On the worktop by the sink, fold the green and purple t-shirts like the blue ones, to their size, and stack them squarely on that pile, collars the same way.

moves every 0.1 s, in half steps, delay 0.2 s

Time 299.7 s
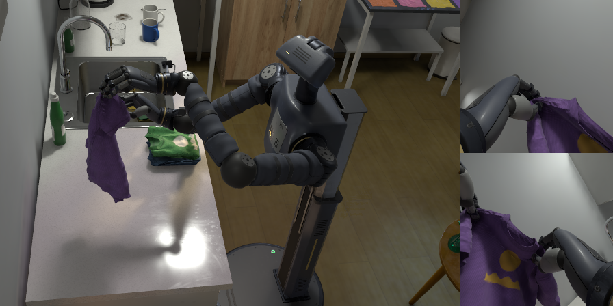C542 R440766579415510447452443567000t515547621i521559626m504556624r488553622l473555609e506825650 L438728555419553474550585516000t517456622i522442626m504444624r487448621l472446609e531744505

R513514496479510499500 L500490536499488503500
R511510495482508500500 L500492531499490503500i498513495
R509508496487506500500 L501496524499492503500
R505508497490504498500 L502496517
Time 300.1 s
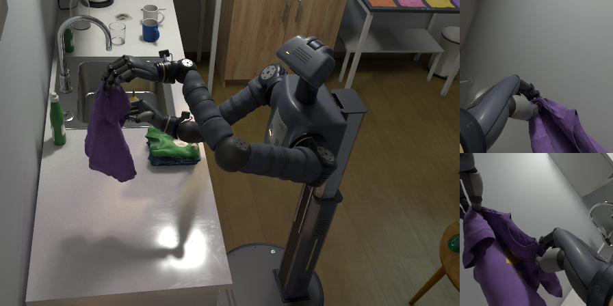C542 R443769579412501453457456579000t515547621i521559626m504556624r488553622l473555609e510829643 L438726564421551466547586520000t517456622i522442626m504444624r487448621l472446609e526741516

R504504498 L502496508500498500500
hold
L500498500
hold
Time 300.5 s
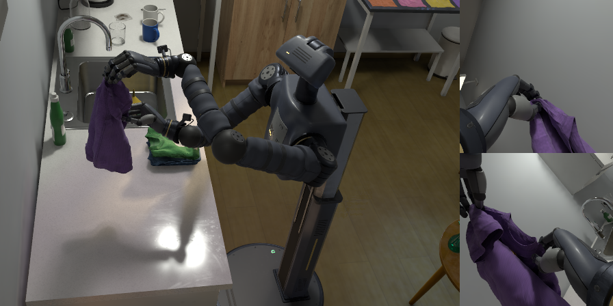C542 R444770578410498456459463583000t515547621i521559626m504556624r488553622l473555609e512830639 L438725567422551463546586522000t516457622i521442625m504444624r487448621l472446609e525740521

hold
hold
Rt502510496i499488496m500498499r500501500l500501500
Rt501498500i500496498m500504500r499507500l499507501
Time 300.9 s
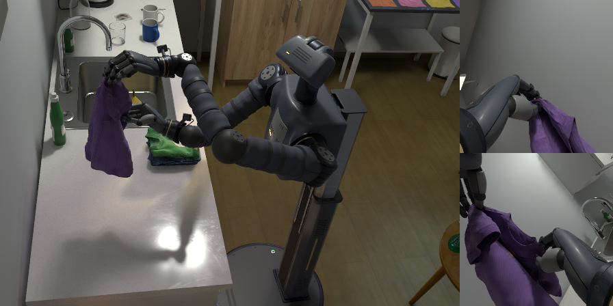C542 R444770578410499456459463583000t515547621i521559626m504556624r488553622l473555609e512830639 L438725567422551463546586522000t516457622i521442625m504444624r487448621l472446609e525740521

Rt500483503i500506500m500511501r500512500l499510500
Rt500477504i500510500m500513501r500515500l500511500
Rt499480503i500511501r500510500l501508500
Rt499490501i500506500r500506500l501508500
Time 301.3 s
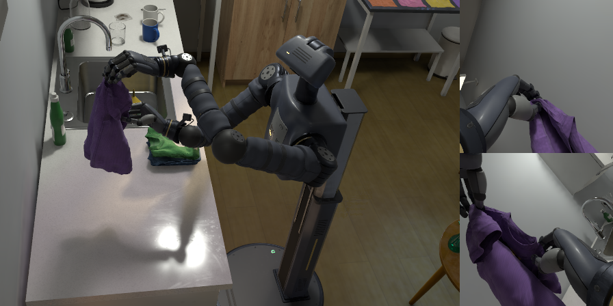C542 R444770578410499456459463583003t516542622i521560625m504561624r487559622l472561610e512830639 L438725567422551463546586522000t516456622i521442625m504444624r487448621l472446609e525740521

Rt500497500
hold
hold
hold
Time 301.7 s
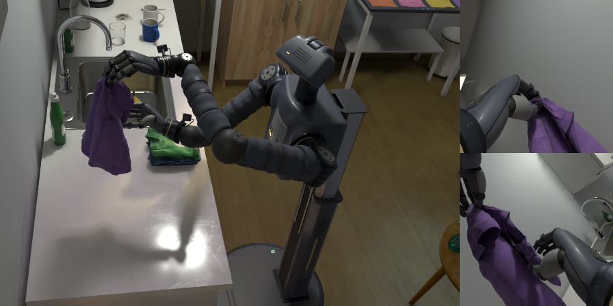C542 R444770578410499456459463583032t515524625i521570626m504570625r488570622l473571610e512831640 L438725567422551463546586522000t516456622i521442625m504444624r487448621l472446609e525740521

Rt500494500i500507500m500507500r500507500l500507500
Rt500485500i500515500m500515500r500513500l500516500
Ri500514500m500514500r500514500l500512500
hold
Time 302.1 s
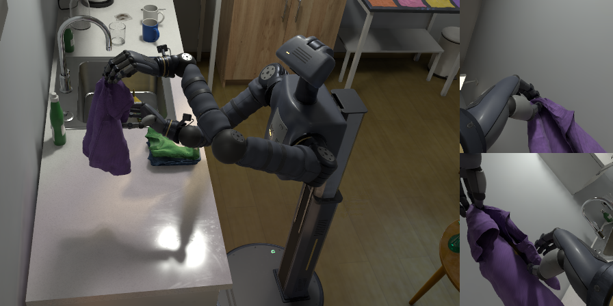C542 R444770578410499456459463583035t515522625i521572625m504571625r488572622l473574610e512831640 L438725567422551463546586522000t516456622i521442625m504444624r487448621l472446609e525740521

Rl500502499
hold
hold
Rl500501500
